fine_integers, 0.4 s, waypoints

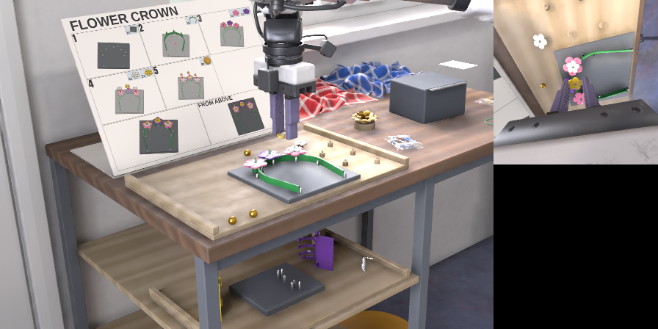R 727 -39 78, 0 1 -100, -98 20 0, 24. Camera 6 875 469, 62 -70 -36, -76 -65 -4
72738,-3884,7797,-19816,24348,105,2448

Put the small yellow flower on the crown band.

74865,-2220,6209,-19667,24335,110,1958
